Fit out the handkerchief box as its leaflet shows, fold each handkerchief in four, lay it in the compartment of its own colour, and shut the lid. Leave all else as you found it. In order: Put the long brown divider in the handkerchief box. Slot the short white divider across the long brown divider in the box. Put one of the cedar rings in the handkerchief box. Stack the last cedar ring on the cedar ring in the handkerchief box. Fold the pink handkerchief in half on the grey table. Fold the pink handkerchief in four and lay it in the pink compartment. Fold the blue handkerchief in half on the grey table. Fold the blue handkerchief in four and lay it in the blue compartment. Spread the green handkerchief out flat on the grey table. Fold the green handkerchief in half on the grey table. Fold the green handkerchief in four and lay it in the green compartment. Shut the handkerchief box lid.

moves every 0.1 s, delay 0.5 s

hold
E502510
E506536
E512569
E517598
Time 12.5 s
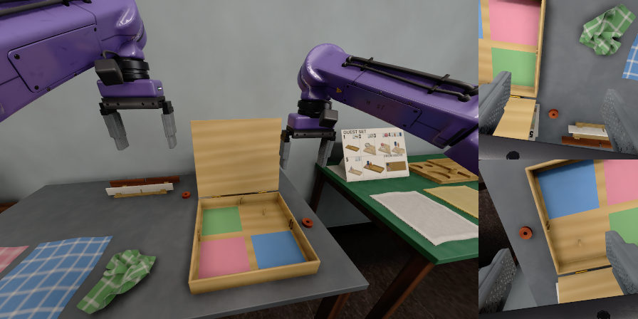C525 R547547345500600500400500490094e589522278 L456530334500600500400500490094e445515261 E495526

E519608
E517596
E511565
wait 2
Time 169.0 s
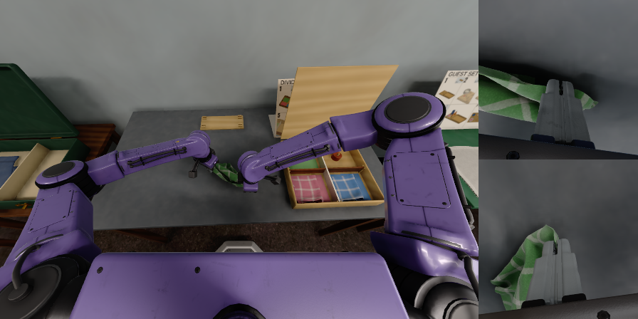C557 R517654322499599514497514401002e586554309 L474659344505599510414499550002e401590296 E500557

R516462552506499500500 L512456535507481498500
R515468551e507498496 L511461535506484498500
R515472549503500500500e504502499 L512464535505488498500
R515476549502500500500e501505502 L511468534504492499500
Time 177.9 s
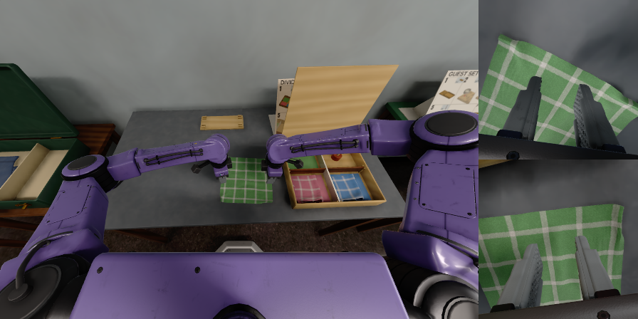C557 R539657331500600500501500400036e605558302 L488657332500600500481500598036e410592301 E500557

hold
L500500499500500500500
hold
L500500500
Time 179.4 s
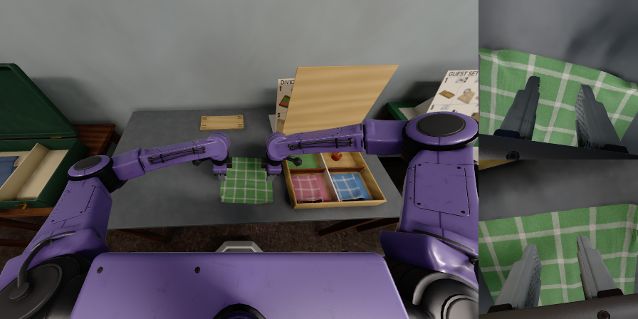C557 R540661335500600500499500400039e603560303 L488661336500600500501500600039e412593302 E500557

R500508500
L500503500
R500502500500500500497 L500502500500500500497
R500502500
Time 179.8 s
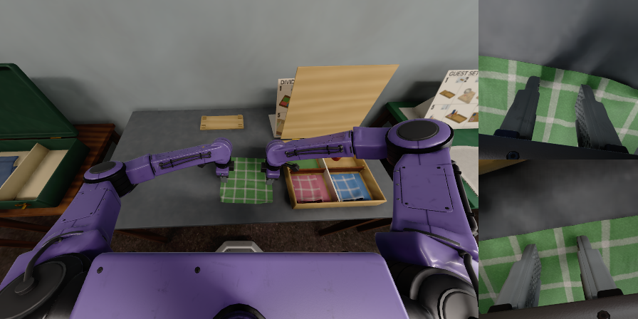C557 R541672336500600499495499400039e601566305 L490672339500600499505501600039e417599301 E500557

hold
hold
hold
hold
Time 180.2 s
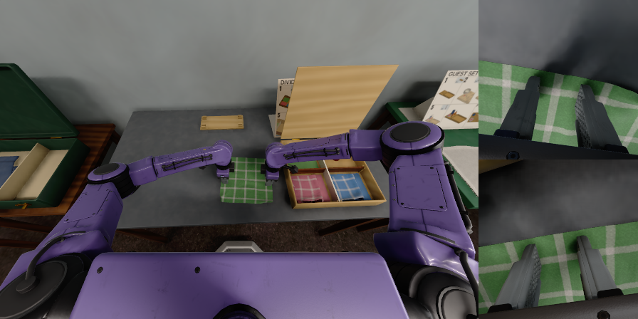C557 R541675336500600500495500400039e600568306 L490675339500600500505500600038e418601301 E500557

L500502500500500500503
R500502500500500500490 L500502500500500500490
R501502500 L499502500
R501502500500500500490 L498502500500500500490
R501502500500500501490 L499502500500500500490
R500502500500500500490 L500502500500500500490
R500502500500500500492 L500502500500500500492
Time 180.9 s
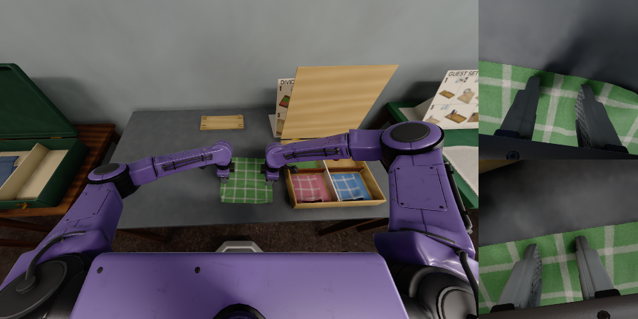C557 R541675336500600500495500400036e600568306 L490675339500600500506500600039e418601301 E500557

R501502500500500500492 L499502501500500500492
R500502500 L499502501
L500502501
hold
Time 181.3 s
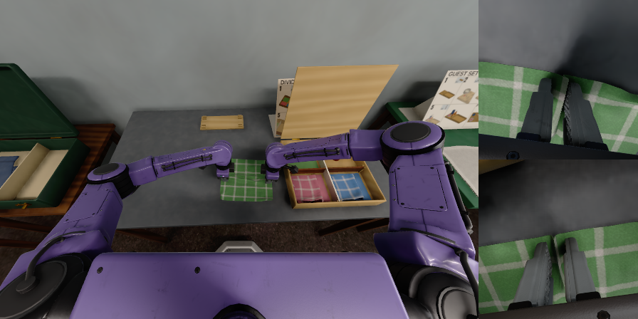C557 R541675336500600500495500400016e600568306 L490675339500600500506500600015e418601301 E500557

hold
hold
R500493503 L500493503
R499483506e503492498 L500484507
R499469511499500500495e506485496 L500470511
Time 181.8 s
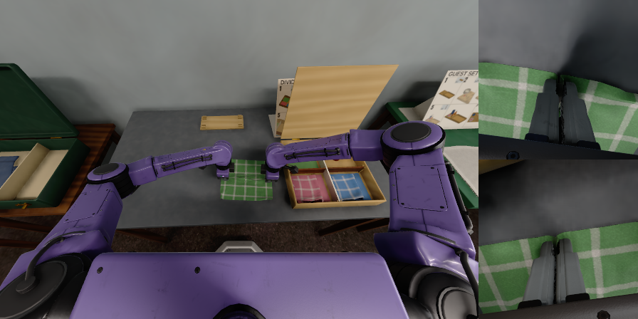C557 R541675336500600501494501400006e600568306 L490675339500600500506500600008e418601301 E500557

R499459515e505481496 L500460515500500500495
R499455519e504479496 L500454519
R499455524500500500500e500481498 L500454523
R499458529e498485499 L501457529
R498461534 L501460534
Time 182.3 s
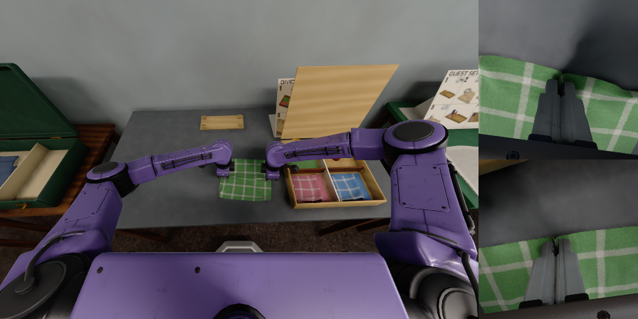C557 R541672337500600500495500400005e600567305 L490672340500600500506500600004e418600301 E500557

R498465538 L501465538e517485511
R498468539 L500468539e518486510
R498473536 L501473536e519489509
R498479529 L500478529
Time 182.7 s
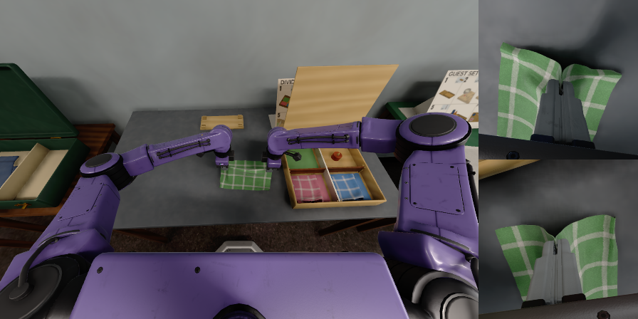C557 R541659343500600500494500400002e602561304 L490659346500600500506500600002e418594304 E500557

R499491512 L500490512
R499502494 L499502494
R499511478 L498511478
R498516469501500500500 L498516469501500500500e481509491
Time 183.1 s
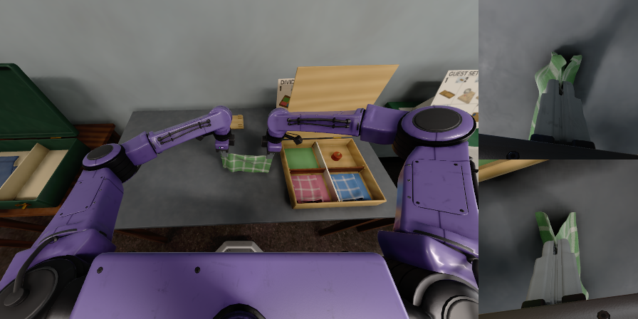C557 R541648354500600500495500400002e599558305 L490648357500600500506500600002e422589308 E500557

R498517465502500500500e513500494 L498517465502500499500e478511489
R498518463504500500500e514500493 L498518463503500499500e478512488
R498519463506500500500e514500493 L498519463505500499500e477511487
R498520463507500500500e511499494 L498520463507500500500e478511486
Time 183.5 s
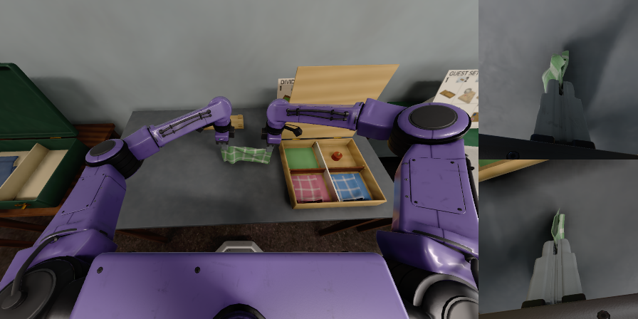C557 R540645358500600500495500400002e596557305 L490644361500600500506500600002e425586309 E500557

R498521464509500500500e508499495 L499522464509500500500e479513485
R498522466511500499500e506501497 L499523466511500500500
R498523468513500499500 L499523468513500499500
R498524470514500499500 L498524470514500499500
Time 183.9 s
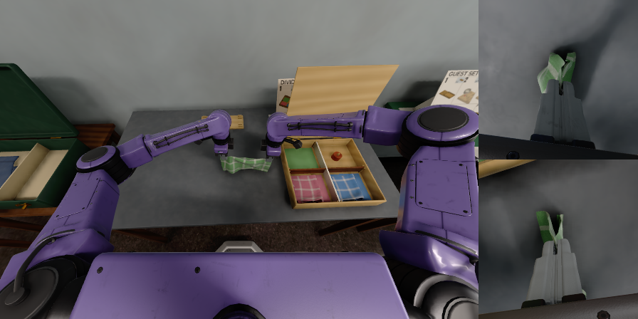C557 R540650348500600503495503400002e600557304 L490650351500600503506497600002e419589306 E500557

R499524472514500499500 L498524472514500499500
R499524474514500500500 L499524474514500499500
R499522477514500500500 L499523477513500499500
R498522479513500500500 L500522479513500499500e494517486
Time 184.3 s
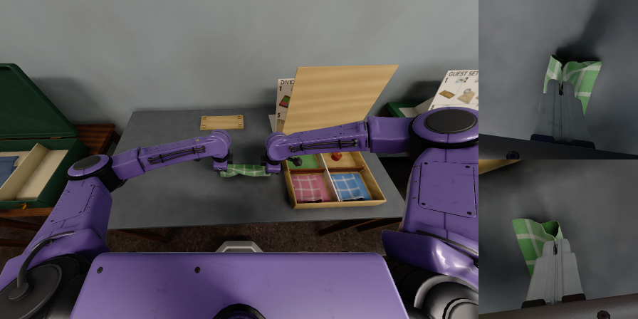C557 R539657337501599513495513401002e603556302 L489657340500599513506487599002e412593302 E500557

R498520481512500500500 L500520481512500499500
R498519483511500500510 L500518483511500499510
R499513487508500500509 L499513487508501500509
R499507492505500500518 L499508492505500500510
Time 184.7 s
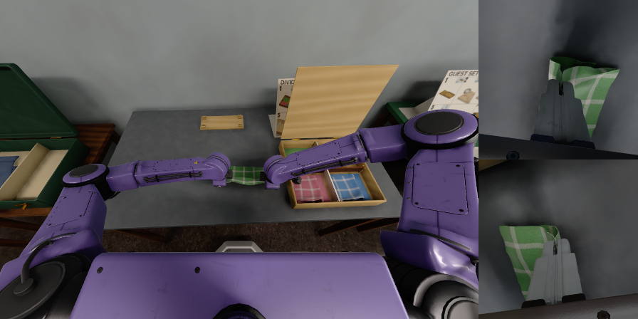C557 R539664328502596528495528404002e603558303 L489664331502596528505472596002e408597298 E500557

R500502496 L499503495
R500501497 L500501497
R500498494e502501499 L500498493
R500495489e504501498 L500494489
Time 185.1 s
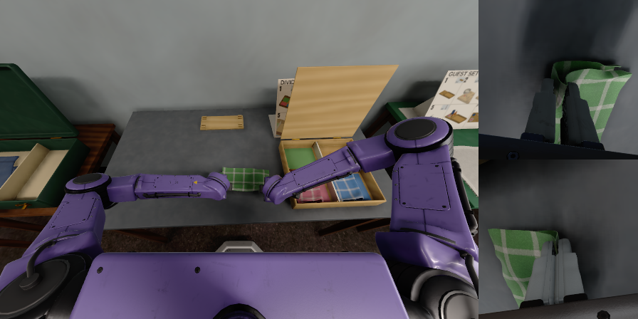C557 R538671322502592540495540408012e601565305 L489671325503592540505460592012e406602293 E500557

R500489487499500500500 L499489487499501500500
R499484487498500500500 L499484488498500500500
R499480490497500500500 L499481491497500500500
R499480493497500500500 L500480493496500500500
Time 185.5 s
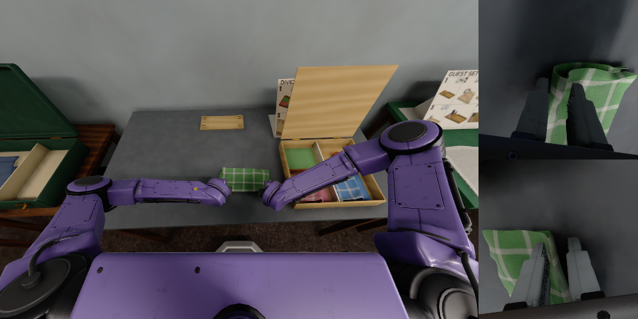C557 R538672321502591542495542410022e600567305 L488672324502590542505457590022e405603292 E500557

R500485496 L500485496
hold
L500497499
hold
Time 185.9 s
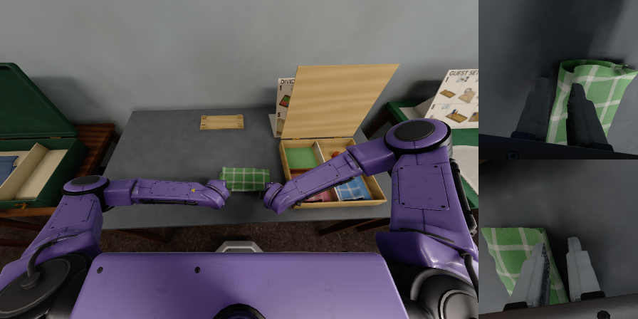C557 R538668317502591541495541409022e601566305 L488668320503591542505458591022e404603292 E500557

hold
hold
R500490501496500500500 L500490500497500501500e500496501
R499481502492500500505 L499479500493500501500e499490503
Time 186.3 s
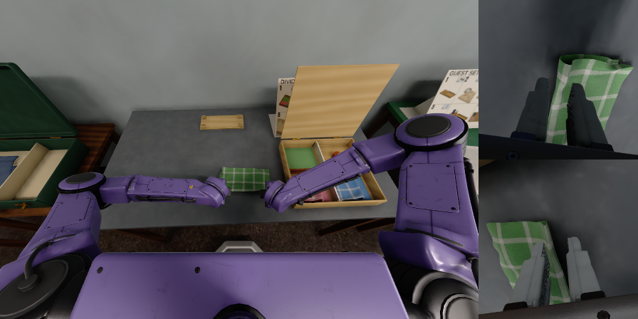C557 R538663316502592539495539408022e602561304 L488663319503592539505461592022e404600293 E500557

R496472506488504501500e506476493 L495464501488500501500e495480506
R492471509486510502516 L489453501484500501500e491471507
R488476512487521503500 L480444500481500501500e484464504
R485484514490531504514 L472439499480500501500e479459499
R482492516492539504500 L467440498481500501500e475460493
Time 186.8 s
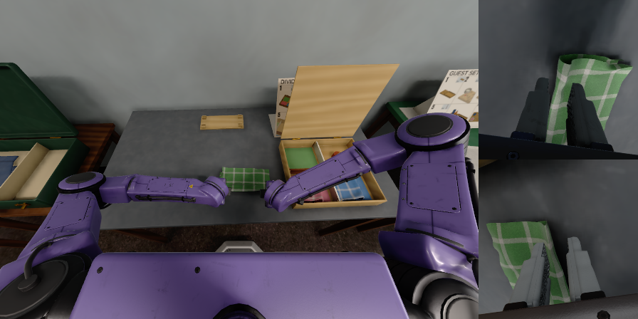C557 R538663316502593538495538408022e602561303 L488662319502593538505462592022e404600293 E500557

R480498518493543503514 L466444498483500501500e476463490
R479501519493544503500 L470453498486500501500
R478502519493544503508 L477464498489500501500
R477502520494544505500e474503510 L485477499492500500500
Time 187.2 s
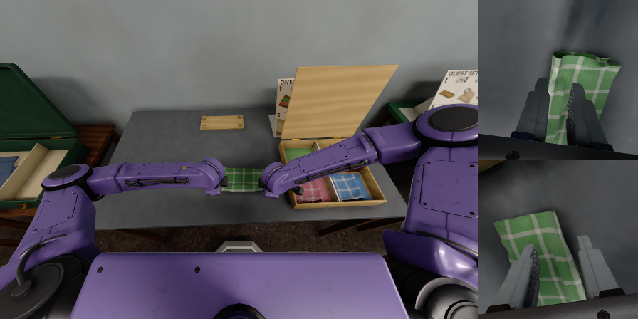C557 R535655318504597524482525405053e603554302 L484649319501598522506478597022e401593295 E500557

R476502520496544506507e478503508
R476502521497544507500e481506507 L497495500498500500500
R476502521498543507507e482505506
R477502520498541507500e484505505
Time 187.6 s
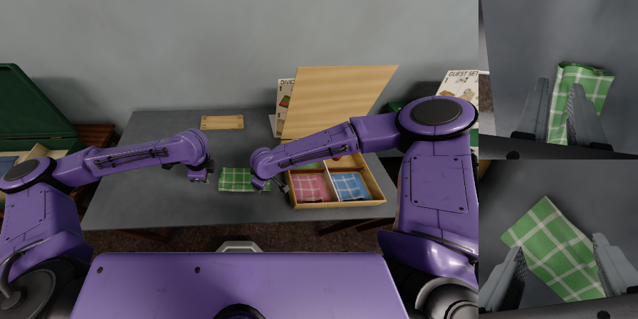C557 R530654324509599514441516421077e595553306 L475632318501600505506495600022e395581293 E500557

R478502519498538507503e483505505
R482501516499532505500e486505504
R486501513499525504500
R491501507499516503500
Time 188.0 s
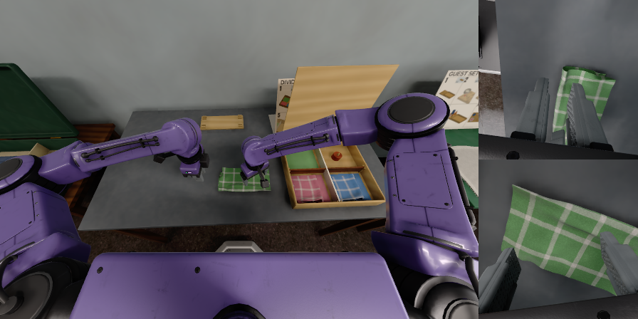C557 R522654330507600505410509457091e587554308 L472627318501600500506500600022e392578291 E500557

R496500504500508502500
hold
hold
hold
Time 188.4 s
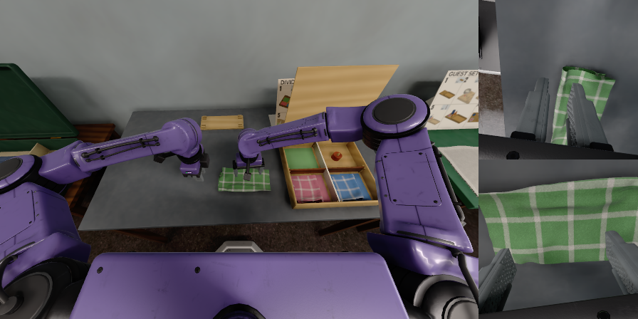C557 R516655336502600501400502495094e582556310 L472627318500600500506500600022e392577291 E500557

R499510499500499500483
R497522499500499500460
R496536498500498500460
R495544499500498500489e487528505
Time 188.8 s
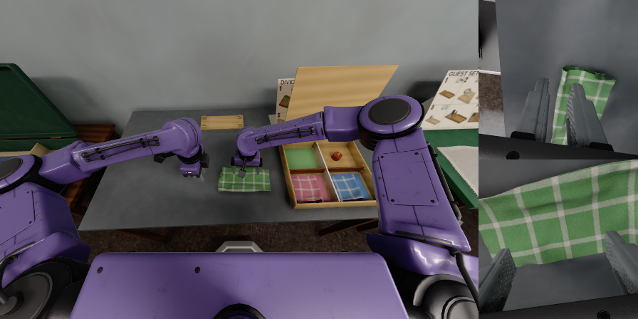C557 R514655338500600500400500506094e580556311 L472627318500600500506500600022e392577291 E500557

R496544498e489529504
R497539499e491528503
R499528499500499500500
R500518500
hold
